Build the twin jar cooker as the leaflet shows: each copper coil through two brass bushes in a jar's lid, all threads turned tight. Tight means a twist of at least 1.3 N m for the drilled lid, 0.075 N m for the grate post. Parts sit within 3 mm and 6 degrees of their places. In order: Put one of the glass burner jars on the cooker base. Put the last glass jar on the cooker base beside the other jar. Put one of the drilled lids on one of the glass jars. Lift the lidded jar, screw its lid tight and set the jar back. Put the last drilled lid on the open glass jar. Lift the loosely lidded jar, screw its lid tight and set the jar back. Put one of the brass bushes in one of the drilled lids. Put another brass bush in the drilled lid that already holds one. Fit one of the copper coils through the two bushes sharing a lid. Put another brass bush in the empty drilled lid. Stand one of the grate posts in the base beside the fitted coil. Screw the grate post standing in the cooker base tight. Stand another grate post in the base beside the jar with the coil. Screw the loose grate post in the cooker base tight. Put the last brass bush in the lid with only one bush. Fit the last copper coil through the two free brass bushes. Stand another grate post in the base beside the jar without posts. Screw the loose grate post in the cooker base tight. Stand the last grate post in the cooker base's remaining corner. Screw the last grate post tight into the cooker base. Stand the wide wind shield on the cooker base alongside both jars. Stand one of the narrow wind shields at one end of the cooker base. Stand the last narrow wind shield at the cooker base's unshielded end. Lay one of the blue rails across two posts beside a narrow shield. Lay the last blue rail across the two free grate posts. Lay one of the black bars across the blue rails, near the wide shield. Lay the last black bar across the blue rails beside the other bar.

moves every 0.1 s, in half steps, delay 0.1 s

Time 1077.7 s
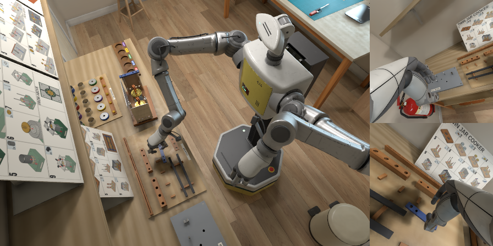C558 R439790386500600500408500461015t516529622i518573623m507547580r489544571e451692472 L530702320500600500577500564035t514475634i526423636m507423635r489457571e633670305

R513526506500518500500
R505528505
R501532504e500522488
R501532504
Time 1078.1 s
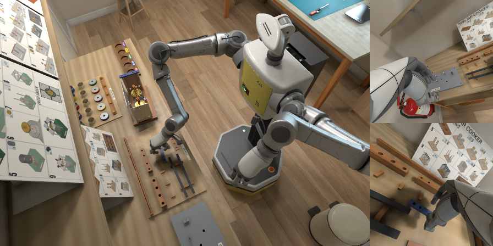C558 R440795386500600500405500469015t516529622i518573623m507547580r489544571e451696470 L530702319500600500577500564035t514475634i526423636m507423635r489457571e633670305

R502528502
R502526502
R502516502
hold
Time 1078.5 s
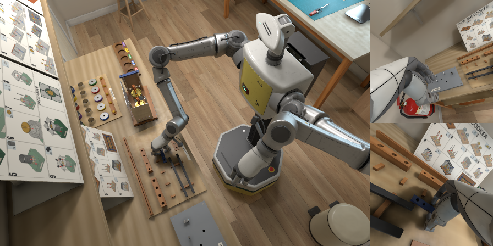C558 R440800386500600500405500469015t516529622i518572623m507547580r489544571e451700468 L530702320500600500577500564035t514475634i526423636m507423635r489457571e633669305

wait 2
Rt500503500i500498501
Rt501505500i501496501
hold
Rt501505500i501496501
